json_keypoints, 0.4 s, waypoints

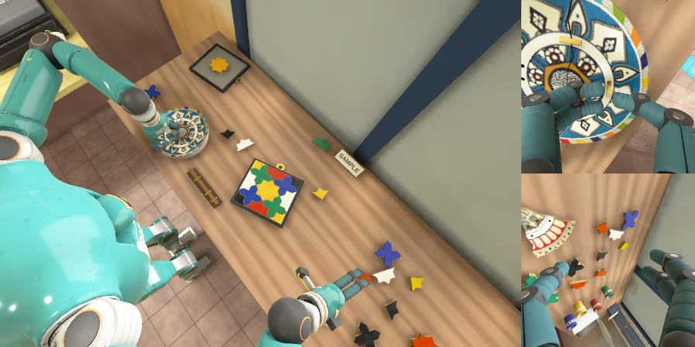R 477 -517 997, 54 -36 -76, 83 10 55, 96, tips 0 -59 145, 12 58 146, -12 51 146. L 380 193 867, 0 -1 -100, -95 -32 0, 9, tips 0 14 129, 12 -12 130, -12 -12 130. Base. Camera 389 -332 1636, 19 26 -94, 76 -65 -3
{"right": {"points": [411.6, -473.9, 1087.8, 428.5, -522.5, 964.7, 525.2, -511.3, 1028.6], "thumb": [0.0, -58.9, 145.3], "index": [11.5, 58.4, 146.1], "middle": [-11.5, 50.9, 145.7]}, "left": {"points": [379.8, 194.4, 986.6, 366.4, 188.6, 866.6, 393.6, 198.0, 866.6], "thumb": [0.0, 13.5, 128.9], "index": [11.5, -12.4, 130.2], "middle": [-11.5, -12.2, 130.0]}, "base": [0.0, 0.0, 0.000]}

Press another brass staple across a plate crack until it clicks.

{"right": {"points": [411.8, -474.4, 1087.7, 428.8, -522.3, 964.3, 525.6, -511.6, 1028.6], "thumb": [0.0, -58.9, 144.4], "index": [11.5, 58.1, 146.3], "middle": [-11.5, 50.7, 145.7]}, "left": {"points": [378.5, 156.9, 998.0, 365.1, 146.9, 878.1, 392.3, 165.1, 878.0], "thumb": [0.0, 15.7, 129.2], "index": [11.5, -14.0, 130.3], "middle": [-11.5, -13.7, 130.1]}, "base": [0.3, 0.0, 0.000]}
